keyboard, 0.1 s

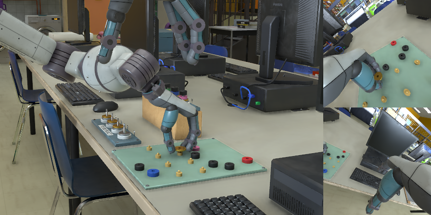R -22 86 750, 0 100 0, 98 0 20, 119, tips 21 -14 152, 30 130 154, 6 130 155. L 53 400 1222, 0 100 1, -87 0 -49, 28, tips 21 -32 153, 33 -82 154, 9 -80 154. Base. Camera 428, 0 23 97, 100 -1 0

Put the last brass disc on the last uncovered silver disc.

L> x15
